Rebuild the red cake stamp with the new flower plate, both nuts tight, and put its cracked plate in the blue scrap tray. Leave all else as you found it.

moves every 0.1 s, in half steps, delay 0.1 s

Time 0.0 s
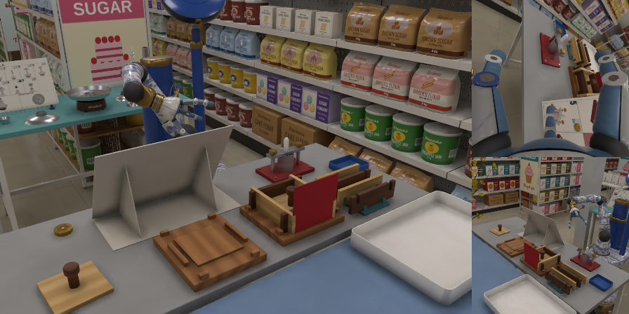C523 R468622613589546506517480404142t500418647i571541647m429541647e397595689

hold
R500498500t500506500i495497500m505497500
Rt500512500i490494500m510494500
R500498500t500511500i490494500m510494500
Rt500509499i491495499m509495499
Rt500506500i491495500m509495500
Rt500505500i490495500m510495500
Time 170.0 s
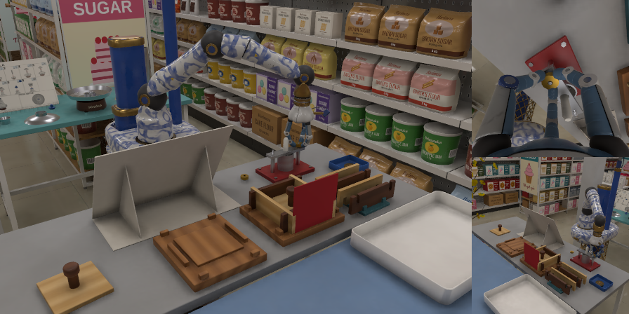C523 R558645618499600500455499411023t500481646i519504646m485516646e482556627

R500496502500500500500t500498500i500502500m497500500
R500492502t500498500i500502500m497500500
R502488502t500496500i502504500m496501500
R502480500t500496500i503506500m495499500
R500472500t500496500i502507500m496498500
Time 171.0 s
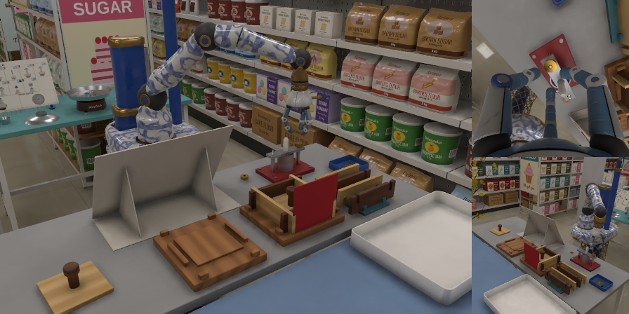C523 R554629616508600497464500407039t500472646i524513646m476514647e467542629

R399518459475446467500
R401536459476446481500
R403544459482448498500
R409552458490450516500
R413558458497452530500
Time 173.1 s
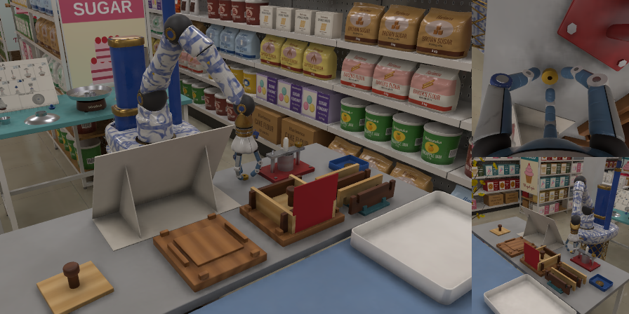C523 R507666594500600500554500416036t500473646i523513646m478513646e455542611

Rt500503499i497498499m503498499
Rt500500501i501500501m499501501
Rt500501500i498499500m502499500
Rt500504499i494497498m506496498
Rt500503501i497499501m503498501
Rt500503501i498499501m502499501
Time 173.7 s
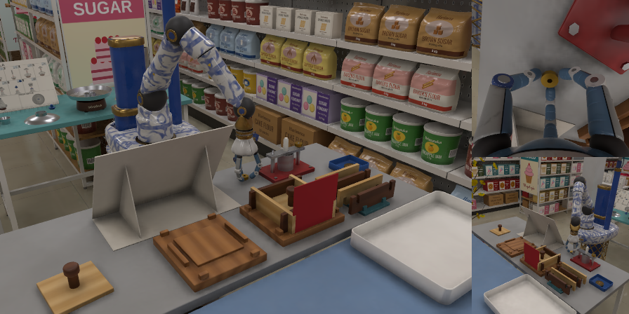C523 R507666594500600500554500416027t500477646i518511645m483510645e455543611

Rt500498501i499499502m497502502
Ri497498500m497501500
Ri496498500
Rt500499500i495497500
hold
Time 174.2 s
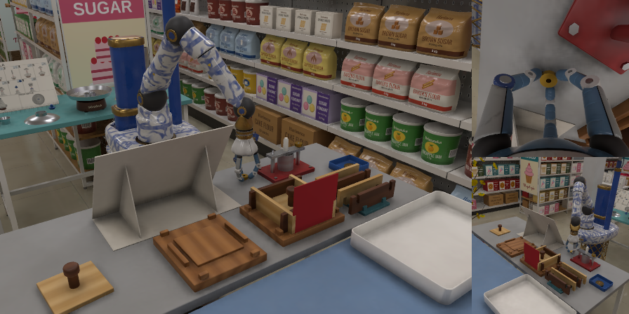C523 R507666594500600500554500416028t500475647i516509647m480511646e455543611

Ri498499500
Rt500504499i496498498m504498499
Rt500506498i495497497m506497498
hold
Rt500506498i495496497m505497498
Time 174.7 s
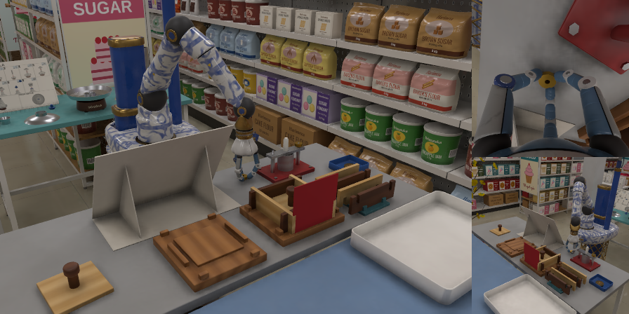C523 R507666594500600500554500416024t500477646i513508646m482510646e455543611

Rt500506498i494495497m506496498
Rt500507498i493495496m508496497
hold
R500496500m507496497
R500484500
R502468502500492498500
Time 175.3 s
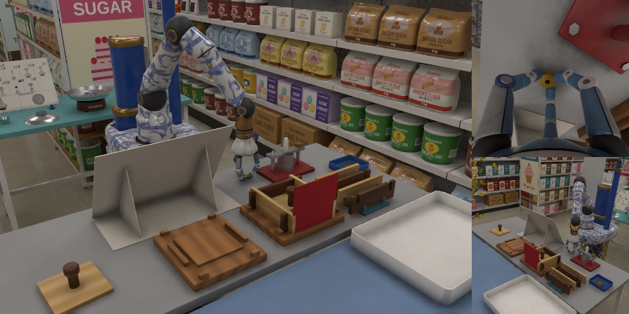C523 R507665594500600500554500416023t500477647i513508646m482511646e455542611

R508448504498466496500
R514438504496438494500
R520448507492414494500
R524464509490402494500t500509497i492493496m508494496
R526470509488396494500t500510496i491493495m510493495
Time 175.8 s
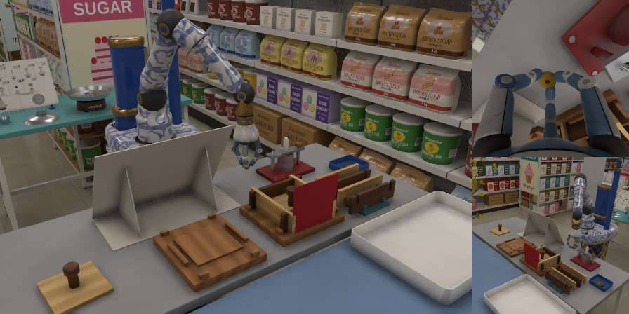C523 R512652596506600497593493463023t500477647i513508646m482510646e447537613

R526470509486394494500i490492494
R526472511484392496500e482502484
R526472511484394500500
R526472509486394502500
R528470509486394504500
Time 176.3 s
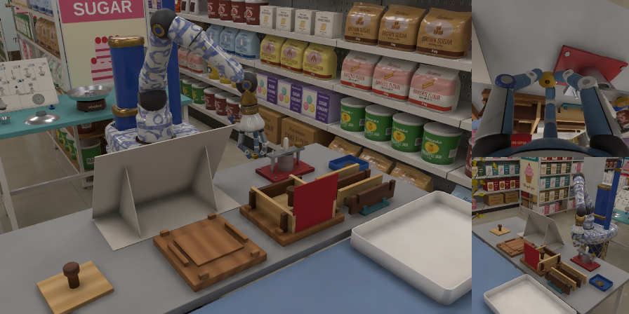C523 R519644598513599494580494560022t500477647i513508646m483510646e443538609

R528470509488394506500
R528472509488394510500
R528472507490396510500
R528470509494392512500
R526472509496392512500
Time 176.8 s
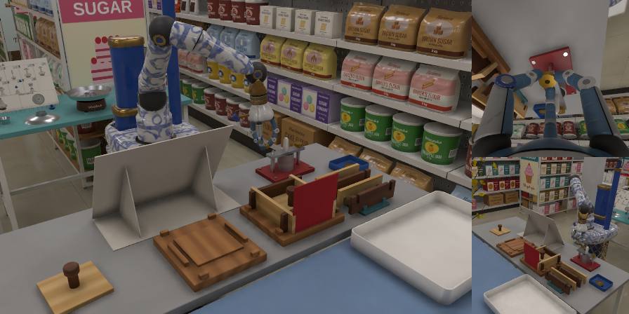C523 R526637600510599495502504600022t500477647i513508646m483510646e445545600

R528474509496396512500
R528478509498396510500e533548465
R526486509502402508500
R516506504502436506500
R508522504500470504500i491492495
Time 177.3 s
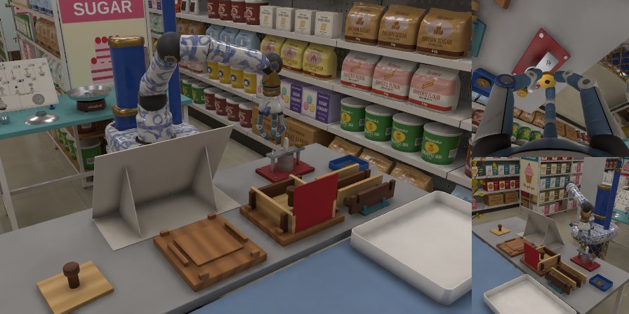C523 R533632603501600500421501561022t500477647i513508646m483510646e453556592

R502518500500490500500
R500506500
hold
hold
hold
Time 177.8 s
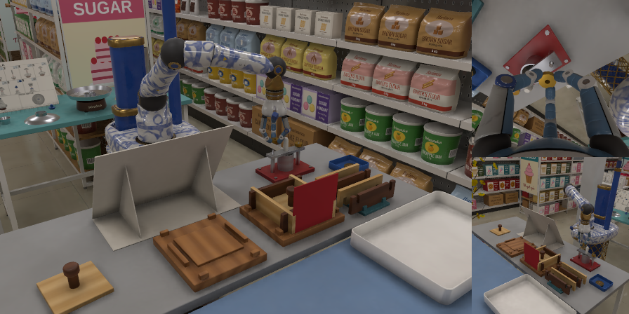C523 R533635603500600500416500554022t500477647i513508646m483510646e453557591

hold
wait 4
R498502498
R496504496
R496506496
R496508496
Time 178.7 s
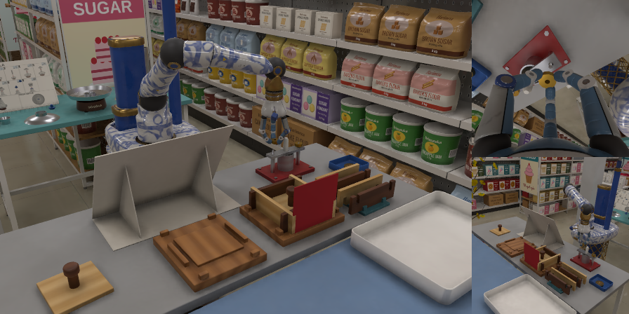C523 R533636602500600500416500555022t500477647i513508646m483510646e453557591

R496508494
R496506494t500509496i493493496m508494496
R496506496t500508497i495495497m506495497
R496508496
R498508496
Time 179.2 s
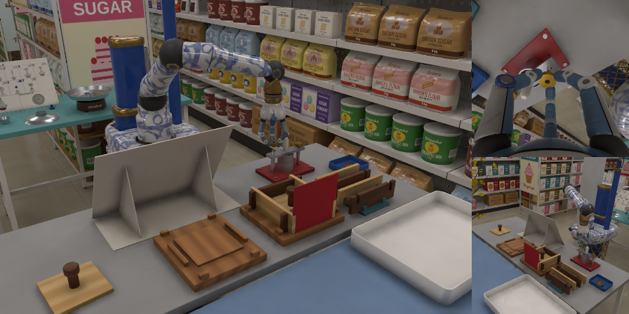C523 R532638601500600500416500555023t500477647i513508646m483510646e452558590

R498508498
R498510498
R498510500
R500510500
R500510500
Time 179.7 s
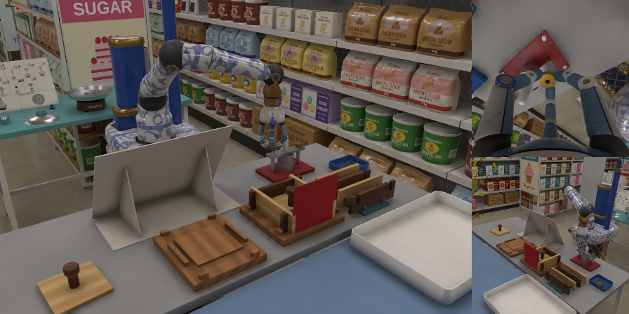C523 R531641601500600500416500555023t500477647i513508646m483510646e452559590

R500508500
R500508500
R500510500
R500510500
R500508500
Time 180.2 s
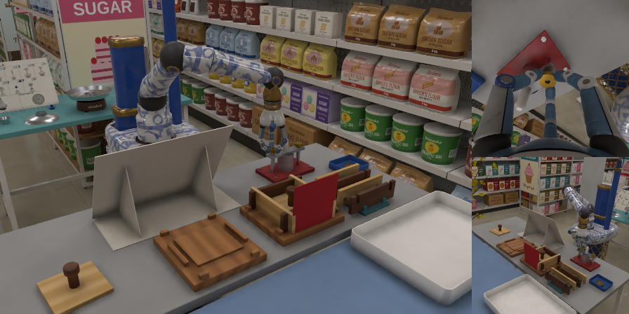C523 R531644601500600500416500555023t500477647i513508646m483510646e453560589

R500506500
R500498500t501509496i493493496m508494496
Rt501509496
hold
Rt501509496
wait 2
R500500500500504500500t501508497i494495497m506495497
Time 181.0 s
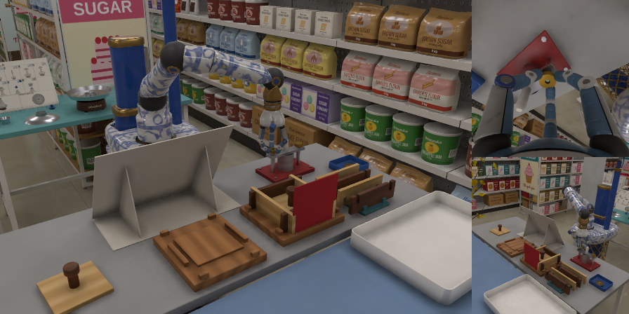C523 R531644601500600500416500555023t500477646i513508646m483510646e453560589

R500502500500516502500
R500502502500556502500
R500502504500598502500
R500502506500616502500i493494496m507494496
R502502504502618502500t501510496i492494495m508493495e507476528
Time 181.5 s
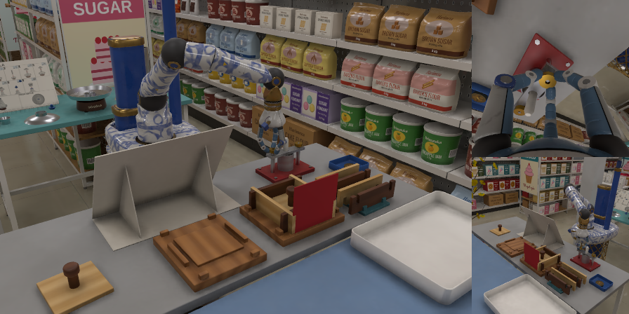C523 R532644601500600500454500589023t500477646i513508646m483511646e455555595

R502502504502618500500t501511496i491493495m509492495
R504502504500618502500t501511496
R504502502500620502500t501510496
R504502502502620502500t501510496
R504502500502618500500e511488526
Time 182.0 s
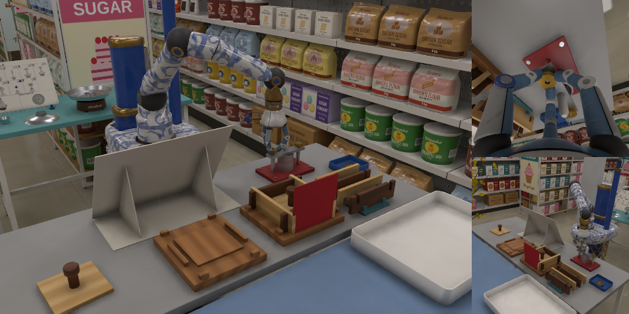C523 R532644602500600500560501580022t500477646i513507646m483510645e458549604

R504504500500618502500
R504502498500620502500
R504504498502618500500
R502504498502618500500
R502504496500618502500
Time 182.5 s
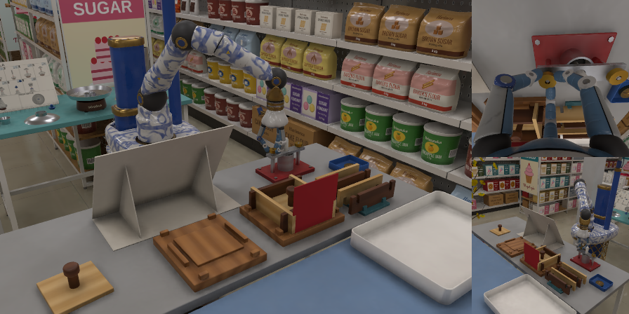C523 R534644601500600500596500470022t500477646i513507646m483511645e461545612

R500504496500618502500e511494520
R500504496500618500500
R498504496502618500500
R498504496502618502500
R498504498500618502500
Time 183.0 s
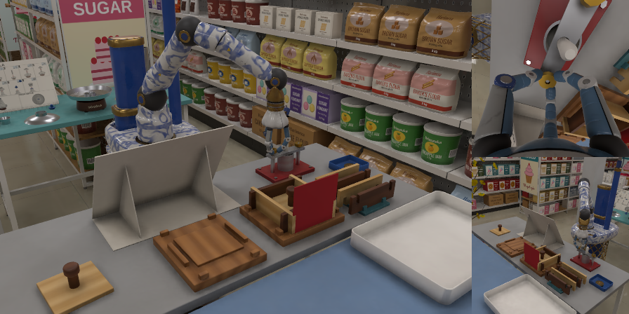C523 R534644600500600500526500404022t500477646i513507646m483510645e464543618

R496504498500618502500
R496506498500620502500
R496506500500618502500t501510496i491494495m508491495
R496504500500618502500
R496506502500618502500e505498520
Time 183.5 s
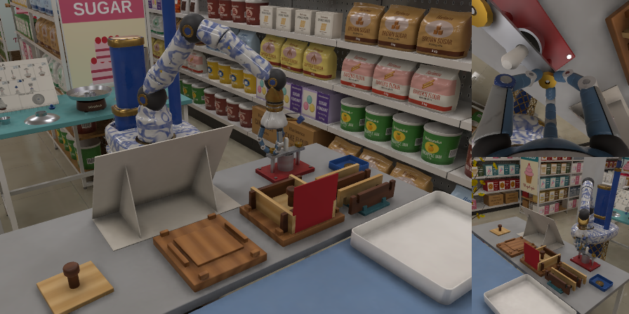C523 R532644600500600500425500434022t500477646i513507646m483510645e466542626

R496506502500618502500
R498506504500608502500t501508497i494495497m506494497
R502502504500564502500t500503499i498498499m502498499
R506498506500510500500t500499500i501500500m499500500
R504494504500448500500t500498500m499500500
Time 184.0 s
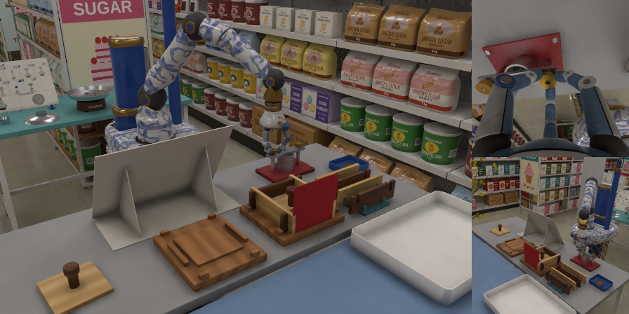C523 R532643600500600500401500512024t500477646i514509646m483511645e467542630

R502492502500402500500t500497500i501500499m498500500
R500494500500384498500t500497500m498501500
R500496502500378498500t500499500
R500498502500380498500t500501500
R500500500500382500500t500502500i499498499m500499500
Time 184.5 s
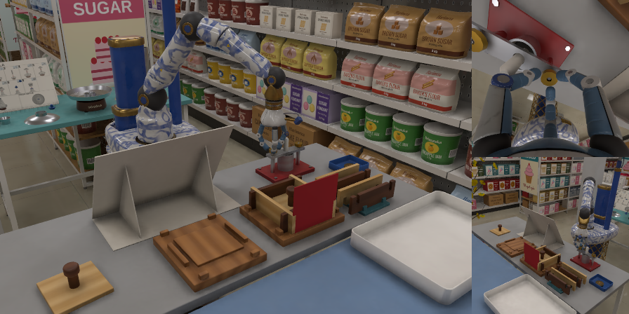C523 R532642601500600500432500427030t500474646i516511646m480512646e464541625

R500500500500384500500
R500500502500382498500i499496499e487504470
R498500500500382498500
R498500500500382498500
R500502502500382500500
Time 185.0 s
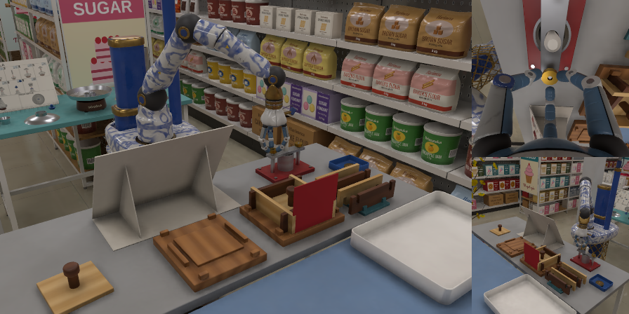C523 R532642600500600500535500406028t500476646i516511646m480511646e461542618

R498502502500382500500i499495500
R498500502500382500500
R498500502500380500500i499494499
R498502500500380500500e489514464
R496502500500382500500i499494499
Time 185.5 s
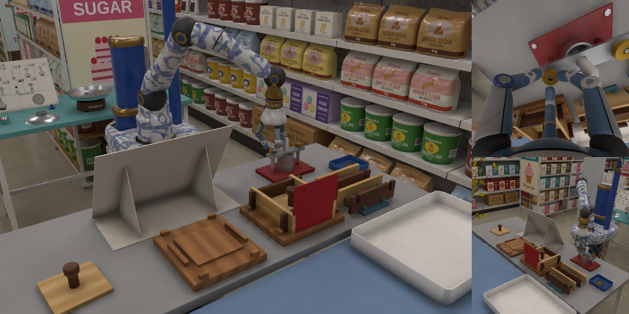C523 R533642601500600500600500503028t500476646i516509646m480511646e459545610

R496502498500384500500
R498502500500382498500
R498500498500382498500i498497499
R498500498498380500500
R500502498498382498500e493526464
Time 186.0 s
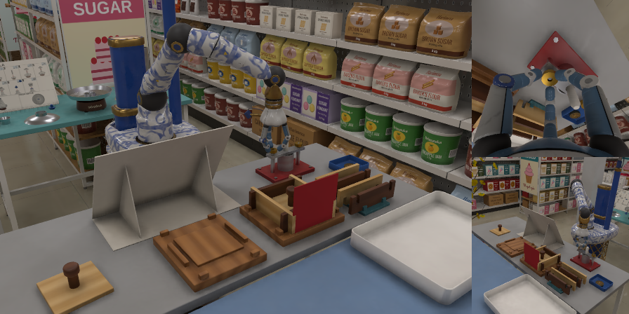C523 R532642601500600500542500591026t500476646i515507645m480511646e456549602

R500502500500382498500i499499499
R500502498500382498500i499500500
R502506498498384498500t500501501i501501501m501500501
R502510500498382498500t500504500i502502501m503499501
R502510502498390498500t500504500
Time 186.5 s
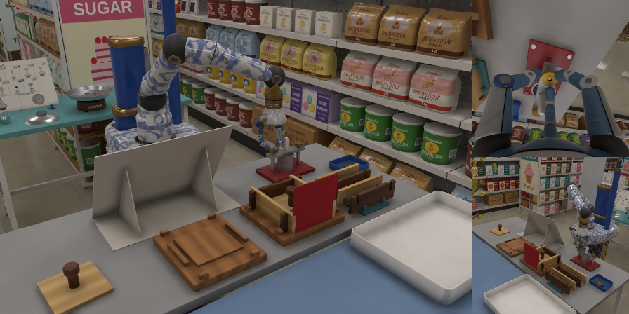C523 R532643601500600500447500585027t500476647i515509646m480511646e455557593

R502508500498430500500t500505500m500501500
R500504500500476500500t500502500i497497499m503499499
Rt500504498i491493496m508496497
R500500502500500500500t500508496i486490493m512493494
hold
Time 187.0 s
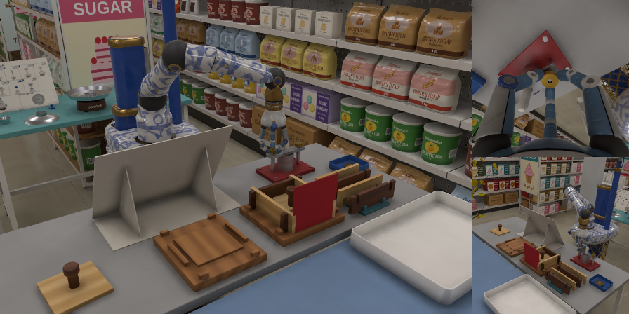C523 R532644601500600500417500555024t500479647i516511646m482510646e455559591

R502500500500504500500
R500500500500516500500t500508496
R500500500500556500500i488492494e502492508
R502500500502596500500t500507497i489493494m508495496
R502500500502614500500t500506497i490494495m506496497
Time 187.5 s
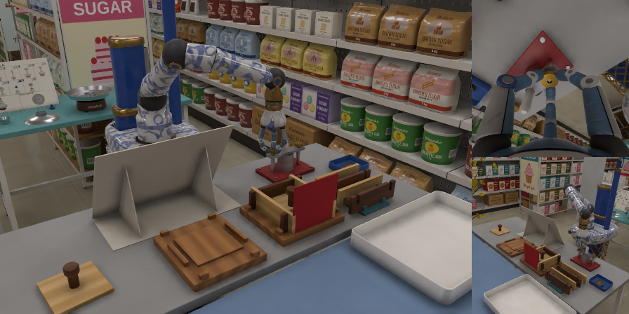C523 R532644601500600500444500583023t500480646i517510646m484511646e455557593

R502500500500620502500t500507497m507494496
R500500500500620502500t500508497i487492494m508493496
R500502500502616502500m509493496
R500502500502618502500i486492493e507482526
R500502498500618502500i487493494
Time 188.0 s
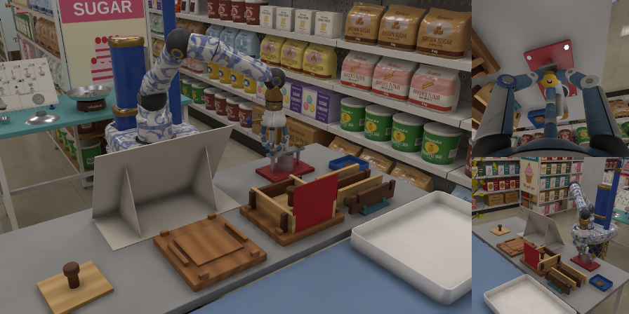C523 R533644601500600500541500591023t500480646i516509646m483510646e457550602

R500502498500618502500i487493493
R500502500500618500500
R498502498500618500500
R498502500502620502500
R498502500502618502500e509492522
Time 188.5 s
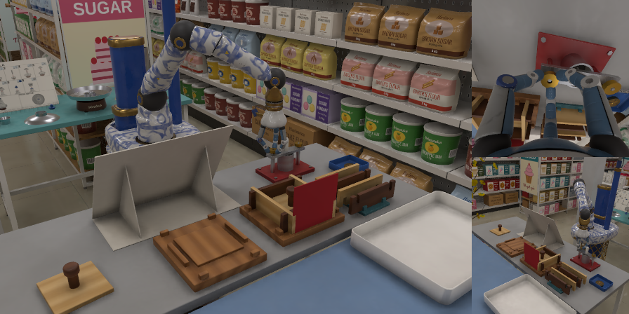C523 R533644601500600500600500504023t500480646i516510646m484511646e460545611

R498502500500618502500
R498504500500620502500
R498504500502618502500
R498504500502618502500t501508497i488492494m508492496
R498504502500618502500
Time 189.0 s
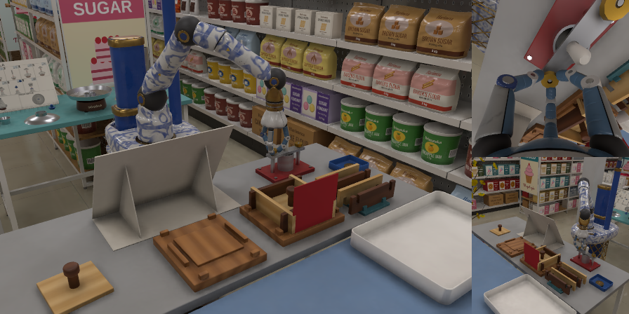C523 R533644601500600500536500407023t500480646i516510646m484511646e463543618

R498504502500618502500
R498504502500618502500
R498504502500618502500e507498520
R500504502500620502500
R500504502500618500500
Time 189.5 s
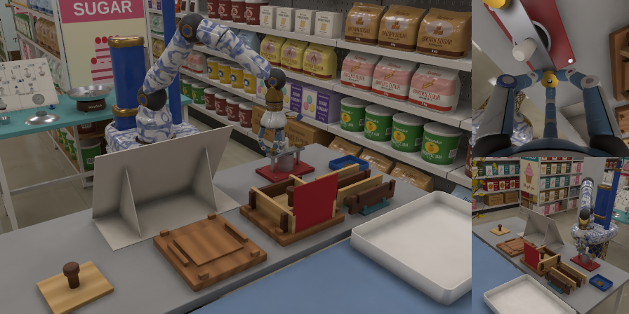C523 R532644601500600500442500419023t500479646i516509646m484510646e465542625

R500504502500618500500t501509496i487493493
R500506502502618502500
R502504502502610502500t501506497i490494495m506494497
R502502502500564502500t500502499i497498499m502498499
R500500500498506500500t500499500i501500500m500501500
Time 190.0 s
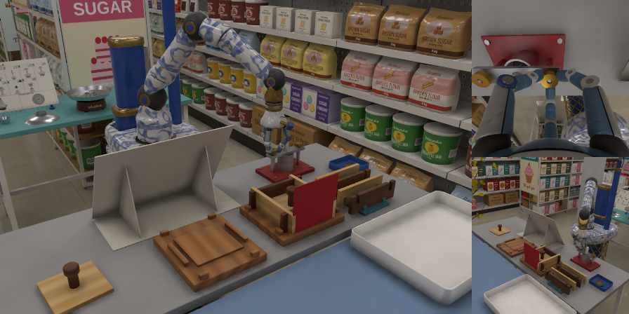C523 R532644601500600500400500510024t500480646i516510646m483510646e468542631

R500496500500448500500t500499500i501500500m499500500
R498492500500404500500t500498500i502500500m499500500
R498494500500384498500t500498500i502500500m498501500
R498498500500382498500t500498500i502501500
R500498500500382498500t500499500i502501500m498502500
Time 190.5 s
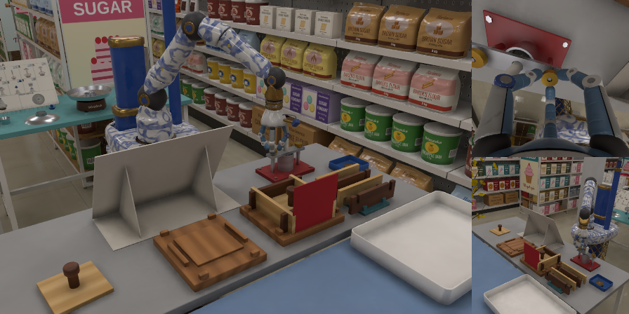C523 R532643601500600500417500444029t500476646i519511646m481511646e465541627

R500498500498382500500t500499500i502501500m498501500e487502470
R498500500498382500500i502501500
R498500498500382498500
R500500500502382498500m499500500
R500500500500382500500
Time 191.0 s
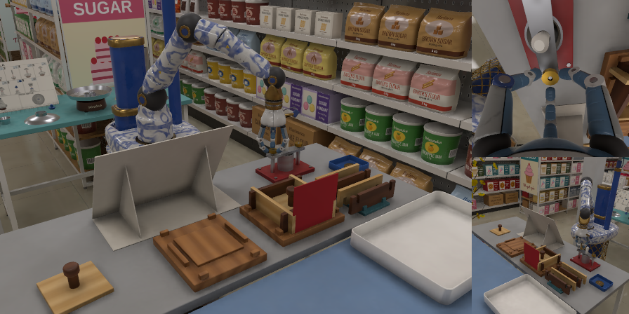C523 R532642601500600500513500401034t500475646i521512646m479513646e462542619

R500500500500382500500
R500498500500382498500
R500498500500382498500
R500500500500382500500
R500500500500382500500
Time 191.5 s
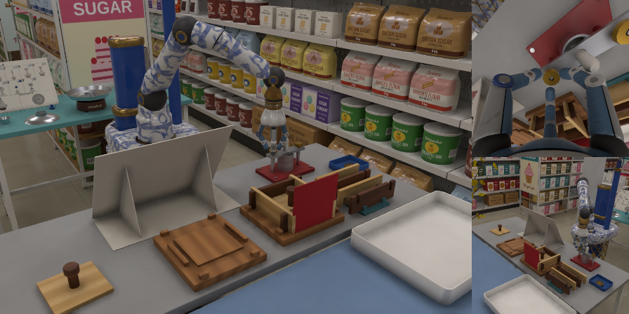C523 R532642601500600500595500468034t500475646i522512646m478513646e460544612

R500500500500380498500e487514466
R500498500500382498500
R498500500500382498500
R500500500498382498500
R500500500498382500500
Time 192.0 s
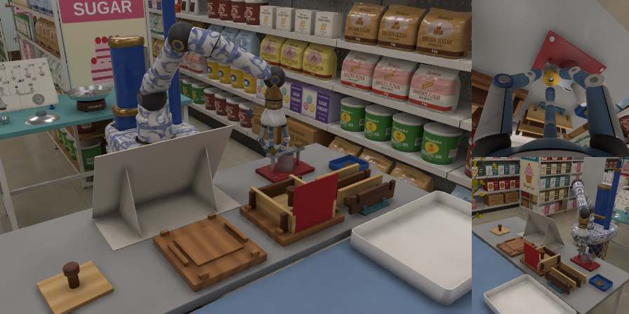C523 R532643601500600500561500580034t500475646i522512646m478513646e457548604

R500498500500384500500
R500500500500382498500e489526462
R500502502500382498500
R500504502498382498500t500502500i498499500m502499500
R502506502498382498500t500504500i496498500m504498500
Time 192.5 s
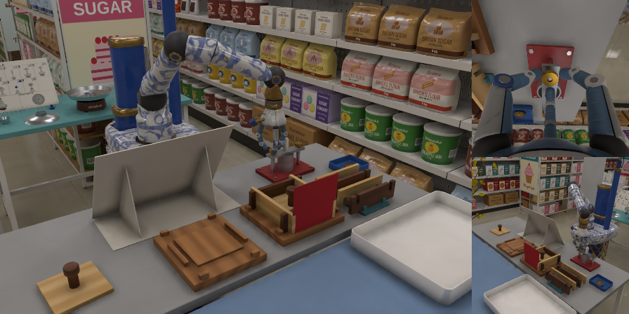C523 R532643601500600500467500594034t500475646i522512646m478513646e455555595

R502508500500390498500m504498500
R500506500500430500500t500504500i496498500m504498500
Rt500499500i496498500m504498500
Ri499499500m501500500
Rt500504498i496498498m504498498
